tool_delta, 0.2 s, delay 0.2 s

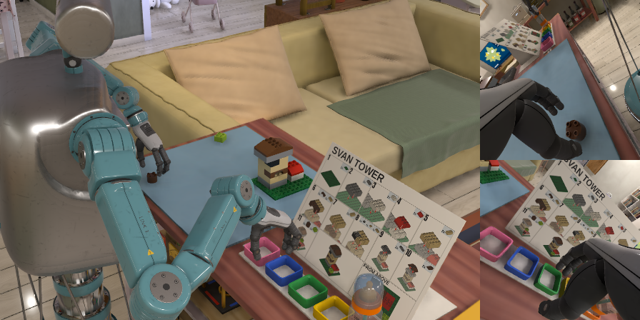R 78 904 1154, 0 100 0, 90 0 43, 57, tips 15 10 124, 21 83 125, 4 83 125. L -261 995 1669, 0 100 0, -78 0 62, 60, tips 15 -9 125, 21 -84 125, 4 -84 125. Base. Camera 1852, 0 50 87, 100 -1 0

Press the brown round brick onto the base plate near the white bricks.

R500500500500500500501t500499500i500500500m500500500 L499500525500500500469t500484500i500517500m500517500 B500500500
